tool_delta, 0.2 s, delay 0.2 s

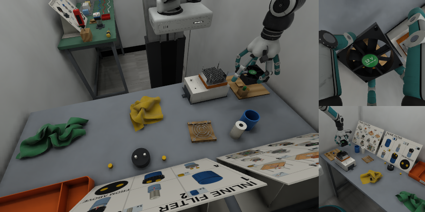R 370 407 515, 0 100 0, -17 0 99, 98, tips 0 -58 147, 94 -30 144, 34 45 147, -33 45 147, -94 -30 144. Base. Camera 578, -4 76 64, 100 6 0

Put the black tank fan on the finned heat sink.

R576556467500500495486t500512499i500500500m498491499r499492500l500500500 B500500500
